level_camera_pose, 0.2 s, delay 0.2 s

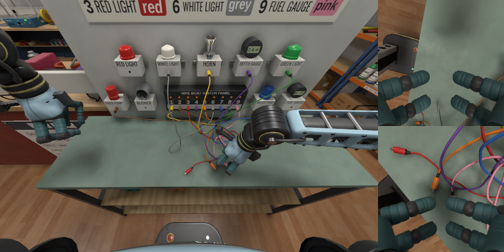R 131 419 215, -20 97 13, 58 1 81, 10, tips 19 -13 109, 19 13 109, -19 14 108, -19 -13 108. L -327 281 231, 0 100 0, -27 0 96, 25, tips 19 21 109, 19 -21 109, -19 -21 109, -19 21 109. Base. Head 0 48. Camera 502, 0 74 67, 100 0 0
R533605304480597513558501581010t500500500i500500500m500500500r500500500 L418570308500600500473500596025t500500500i500500500m500500500r500500500 B500500500 E500500

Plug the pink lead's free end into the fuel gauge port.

R533622303480597514558500581012i500501501m500501501r500499501 L418570308500600500473500596026t500501500r500501500
